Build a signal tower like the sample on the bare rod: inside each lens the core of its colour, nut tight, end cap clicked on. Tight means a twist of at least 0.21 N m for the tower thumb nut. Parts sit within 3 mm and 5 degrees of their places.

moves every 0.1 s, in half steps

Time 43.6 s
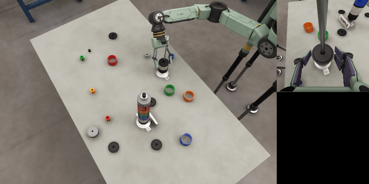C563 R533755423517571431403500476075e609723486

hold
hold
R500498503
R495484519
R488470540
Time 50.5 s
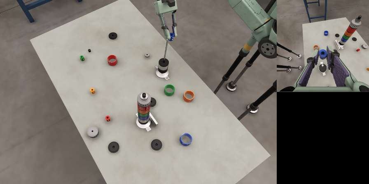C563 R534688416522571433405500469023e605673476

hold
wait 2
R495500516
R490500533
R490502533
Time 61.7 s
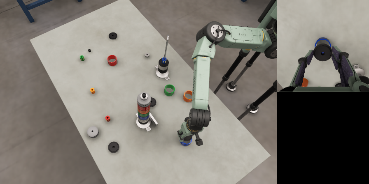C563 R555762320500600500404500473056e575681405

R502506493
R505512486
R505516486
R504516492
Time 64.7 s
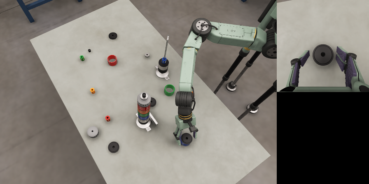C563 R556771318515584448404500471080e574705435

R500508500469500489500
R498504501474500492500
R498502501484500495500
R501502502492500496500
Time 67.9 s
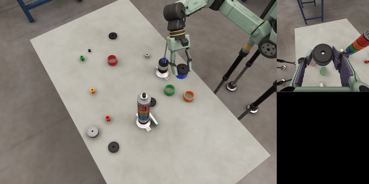C563 R545703381517571431403499475057e599692477

R474434588
R476438584
R475440585
R471442590502502499500e510464497
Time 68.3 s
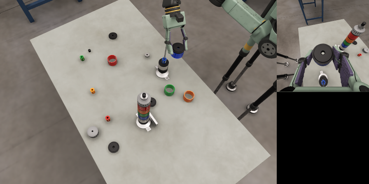C563 R540689400517570431403500475057e602687478

R469448594
R471460596500504500500
R472494588500506500500
R475528572500506500500
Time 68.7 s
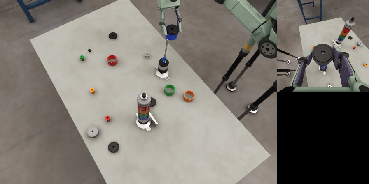C563 R534684419515571431402500479057e603683478

R483548543
R492552516
R498542501
R499530498
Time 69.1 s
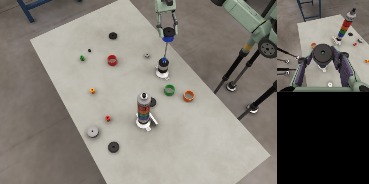C563 R533694423514570431402500479057e604689481

R500518500
R500512500
R500506500
R500504500
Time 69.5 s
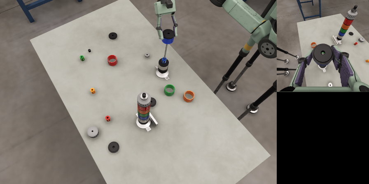C563 R533696423514571431402500479057e604690482

hold
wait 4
R500502500
R500504500
R500508500
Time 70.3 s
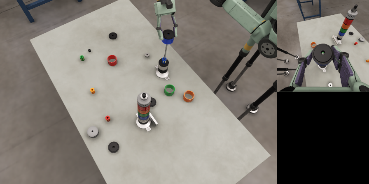C563 R533697423514571431402500479057e605691482

R500508500
R501506502
R501504502
hold
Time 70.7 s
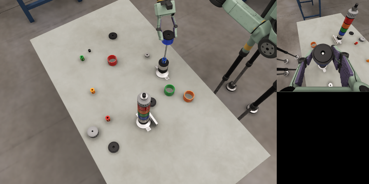C563 R533698423514571431402500480057e605692483

hold
hold
R500518500
R500538500e507514509
R500560500
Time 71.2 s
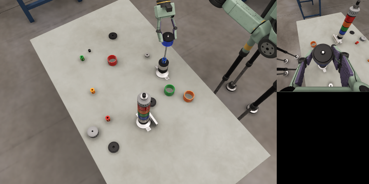C563 R533703423514571431402500479057e606694483

R500572500
R501582502
R498582501
R500578500
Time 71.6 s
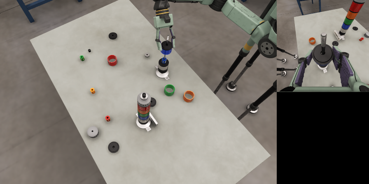C563 R533720423514570430402500479057e608703486

R500580500
R500580500
R500576500
R500560500e508522504
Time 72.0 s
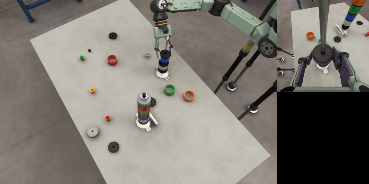C563 R533737423514570430402500479057e610713487

R500540500e504514502
R500524503e500510500
R500516503
R500510500
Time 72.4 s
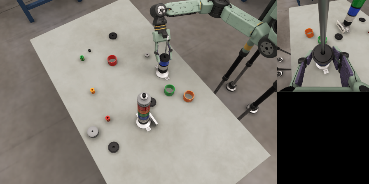C563 R533744423514571431402500479057e610716488

R502506499
R500504500
hold
hold
R500500500
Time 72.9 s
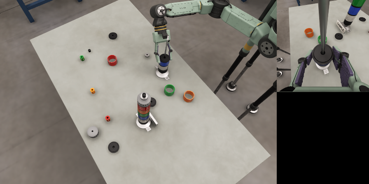C563 R533744423514571431402500480057e610716487

hold
hold
hold
R500500500500500500519
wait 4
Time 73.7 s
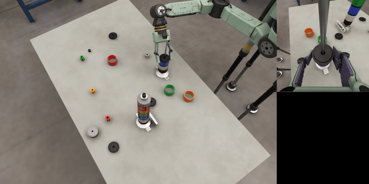C563 R533744423514571431402500480062e610716488

hold
hold
hold
R499496506
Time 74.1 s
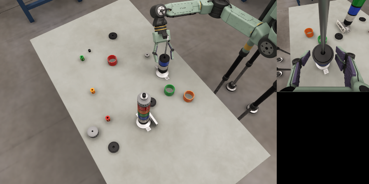C563 R533744423514571431402500479076e610716488

R493486518
R486470531503500500500
R475456537506498501500
R462452532508496501500
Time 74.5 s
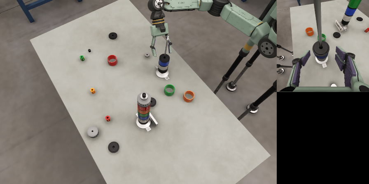C563 R529737430515572433402500479076e608711486

R445456514512494503500
R440468494515492503470
R448484479512490503500
R467496477507492502500
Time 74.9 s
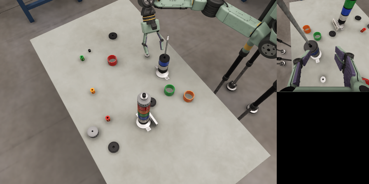C563 R518731428517578440404500472070e596702476

R486500488504498502500
hold
hold
hold
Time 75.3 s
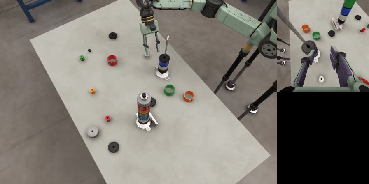C563 R517731428517579441404500472046e594701474

hold
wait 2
B501497500
B503494500
B505490500
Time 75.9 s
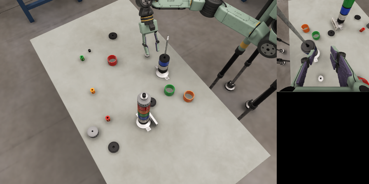C563 R515731429517579441404500472046e593701474

B506486500
B507483500
B509480499
B511476499
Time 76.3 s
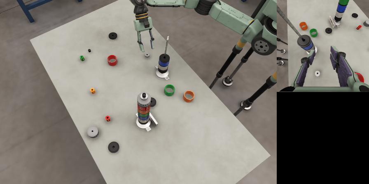C563 R508731434517579441404500473046e587701479

B512473500
B513471500
B514468499
B515466499
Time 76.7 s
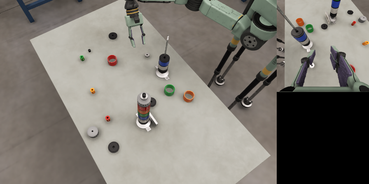C563 R496731442517579441404500473046e575701487

B516464500
B518461500
B518459499
B519458499
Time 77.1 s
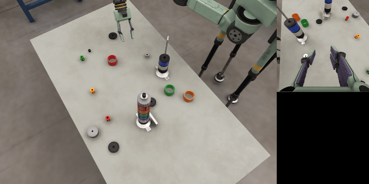C563 R480731453517579441404500473046e560701497

R500500500 B519457499
B520456499
B520455499
B520455500
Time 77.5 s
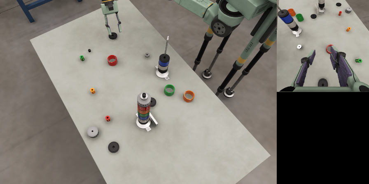C563 R462731465517579441404500473046e543701509

B520456500
B520456499
B520456499
B518458499
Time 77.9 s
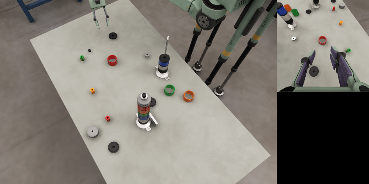C563 R445731477517579441404500473046e525701521

B518459499
B518460499
B517462500
B516464500
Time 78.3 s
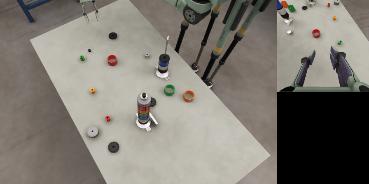C563 R430731488516579441404500473046e510701532

B515466500
B514468499
B513471499
B512475499
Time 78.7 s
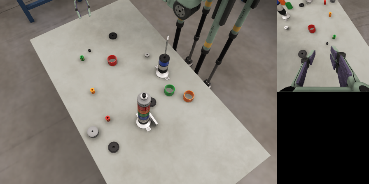C563 R417731497516579441404500474046e497701541

B510479500
B508481500
B507484500
B505488500
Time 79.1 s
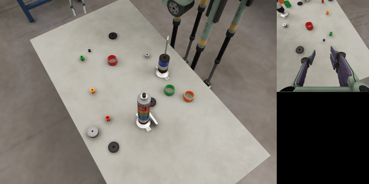C563 R410731502516579441404500474046e489701546

B504492500
B502495500
hold
hold
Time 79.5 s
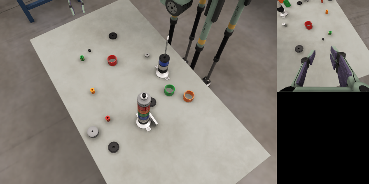C563 R409731503516579441404500474046e487701548

hold
hold
hold
R500514480500498500500
R501530459500496500500
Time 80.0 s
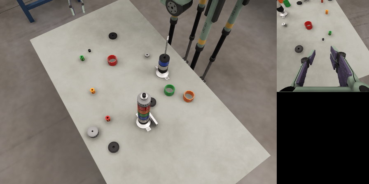C563 R409732501516579441404500473046e487702548

R498546436500492500500
R497556424499490498500
R497558414496490498500
R497554414494490499500
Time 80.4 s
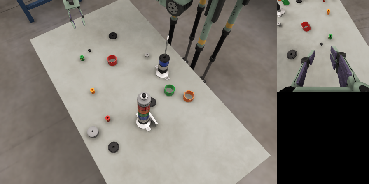C563 R408744485521578441406501467046e482708542

R494550414493488498500
R492550411492488496500
R493552412490490497500
R495552415490490497500
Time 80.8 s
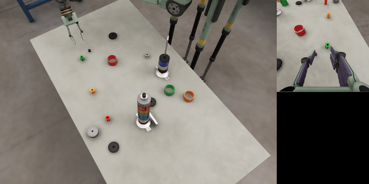C563 R407755466529574439409500458046e475716531

R497544434493492498500
R499536456496496498500
R500526474497498500500
R501518484
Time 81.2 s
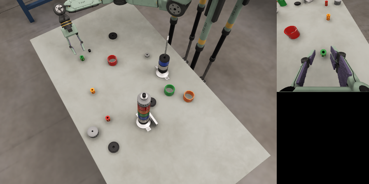C563 R407763455533571437411500454046e472721523

R501510492
R502506496
hold
hold
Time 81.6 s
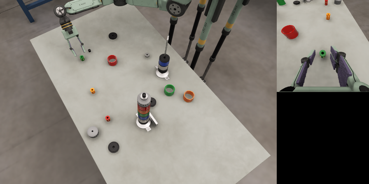C563 R407765454533571437411500454046e472722522

hold
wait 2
R502508499
R504518495
R505524491
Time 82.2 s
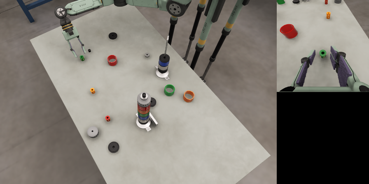C563 R407767453533571437411500454046e472723522

R505526491
R505522494
R504518495
R502514496
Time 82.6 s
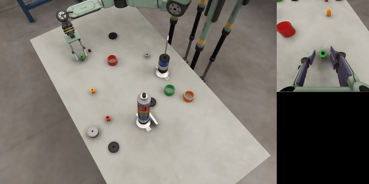C563 R408772451533571437411500454046e473725522

R502510496
hold
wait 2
R500500500500500500472
hold
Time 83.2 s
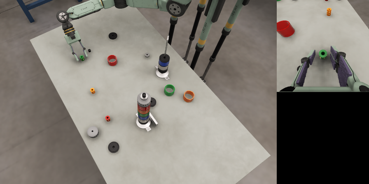C563 R408773451533571437411500454046e473726522

hold
hold
hold
hold
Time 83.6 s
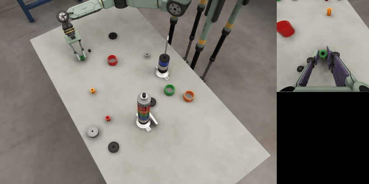C563 R408773451533571437411500454023e473726522

hold
hold
R503486500500498500493
R509464498500498500504
R526442495500496500500
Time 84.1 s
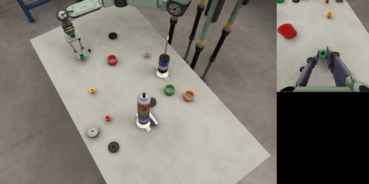C563 R410768451533571438412500453023e473724523

R550426489500490500500
R567422486500486500500
R576428484499484498500e517472538
R582434482499484498500
